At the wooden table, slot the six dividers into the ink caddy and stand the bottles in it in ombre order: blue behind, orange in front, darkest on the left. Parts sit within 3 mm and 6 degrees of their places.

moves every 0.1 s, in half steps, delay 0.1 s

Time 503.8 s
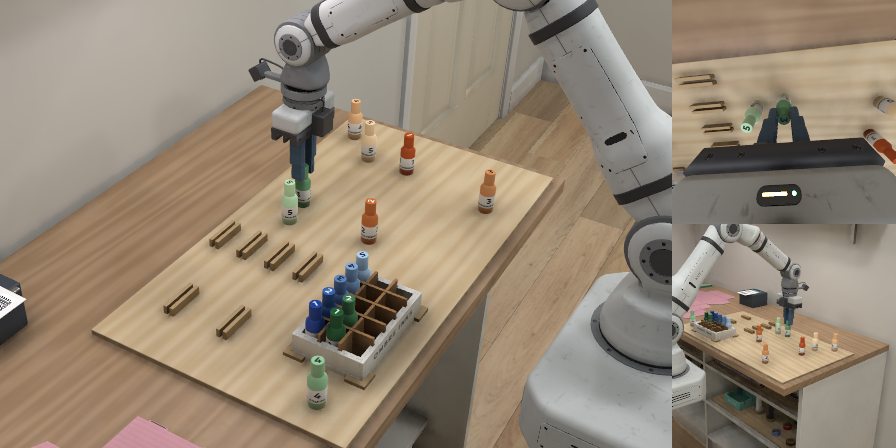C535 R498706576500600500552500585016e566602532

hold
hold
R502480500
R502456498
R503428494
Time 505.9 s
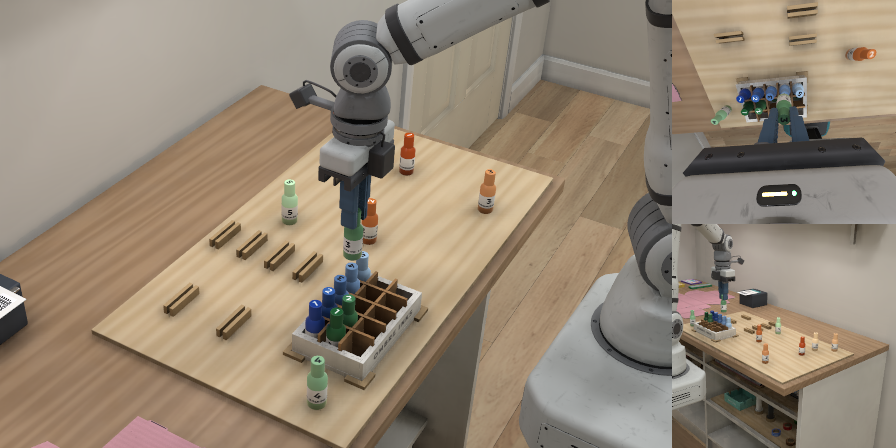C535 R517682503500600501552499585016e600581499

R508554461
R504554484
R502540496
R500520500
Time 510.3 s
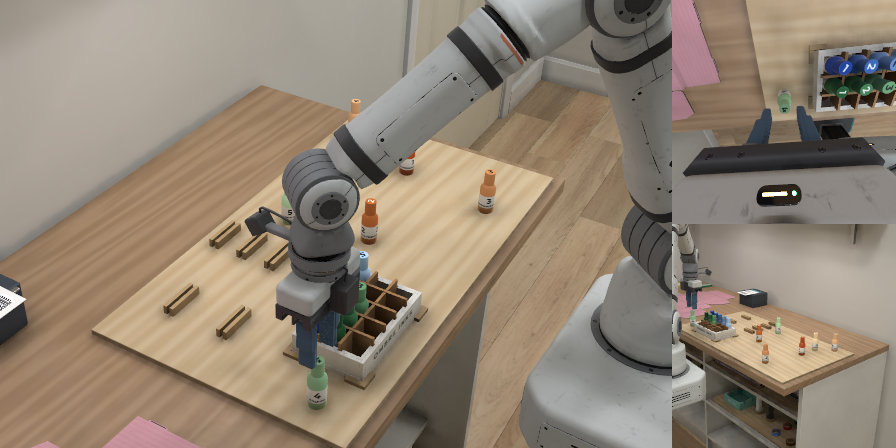C535 R504699464500600500552500585036e579589486

R500534504
R500538502
R500530500
R500518500
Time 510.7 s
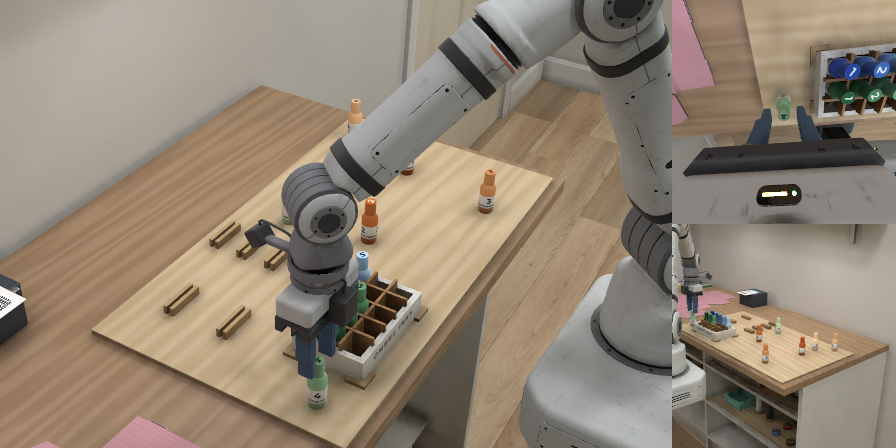C535 R504705464500600500552500585036e575591485

hold
hold
R502498500500500502464
hold
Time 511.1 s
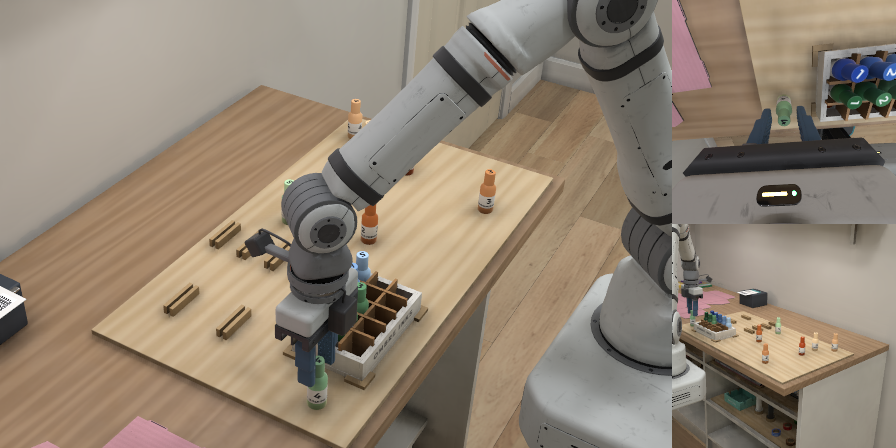C535 R504707465500600500552500585036e575591485

hold
hold
hold
hold
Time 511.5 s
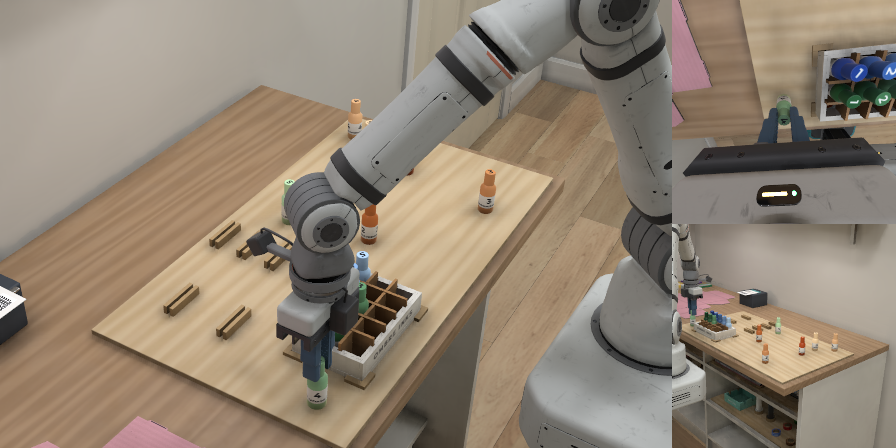C535 R504707465499600500552500585015e575591485

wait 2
R500478500
R500452500
R500422502
R503404506
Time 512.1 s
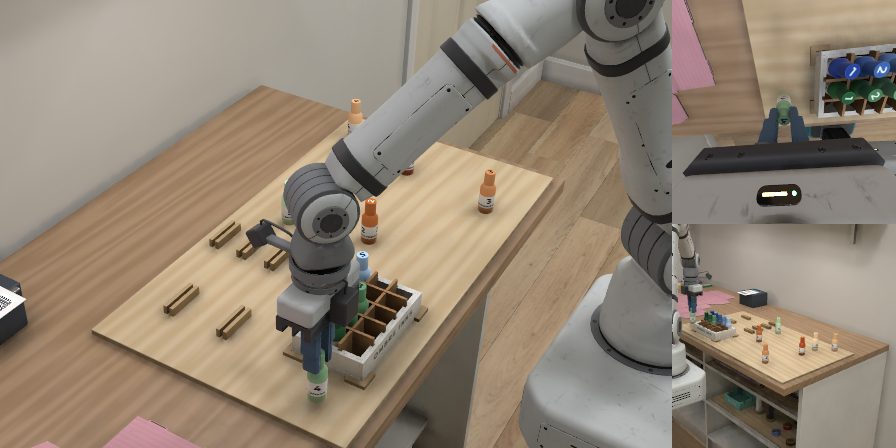C535 R504700465499600500552500585015e580588486

R511400525
R521410549
R530436574
R540464591
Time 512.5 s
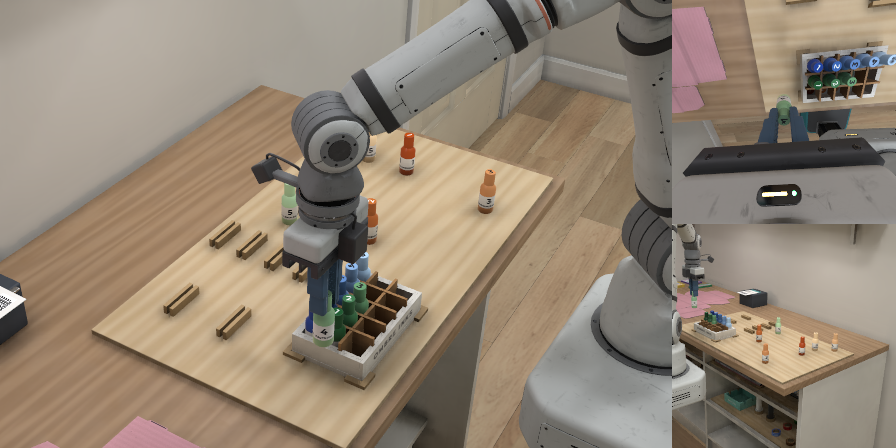C535 R507680472499600500552501585015e592583492

R546484599
R545498601
R544512597
R539526589
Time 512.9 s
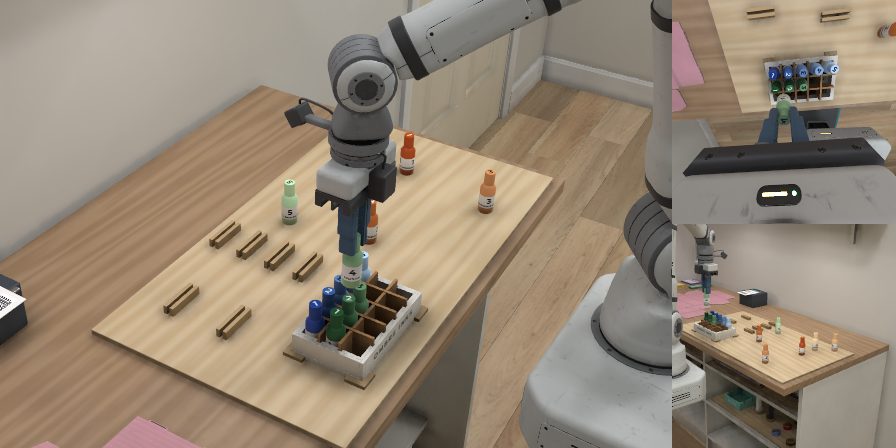C535 R517677493499600499552501585015e603580498

R528550561
R514570534
R504568515
R502548504
